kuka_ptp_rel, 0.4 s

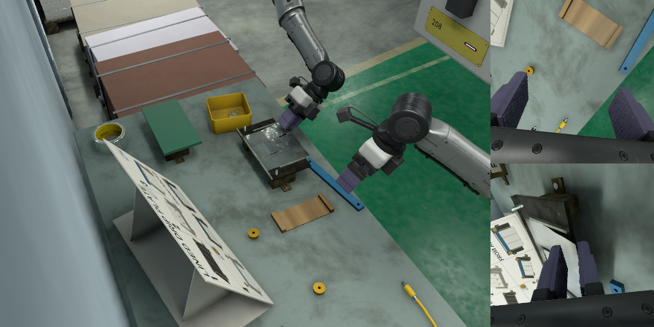R joints 79 33 -110 117 -159 76 13, 515 -107 932, 71 1 -70, -70 -1 -71, 16. L joints 55 46 -43 112 -115 94 -20, 544 242 1081, 34 -20 -92, -89 -38 -25, 94. Torso joints 386. Base. Camera 1030 737 1806, -29 -63 -72, -90 43 -1

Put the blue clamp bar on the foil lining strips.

R: PTP_REL {A1 -0.04, A2 0.06, A3 -0.03, A4 -0.04, A5 -0.08, A6 -0.09, A7 -0.01}
R: GRIP(39.0)
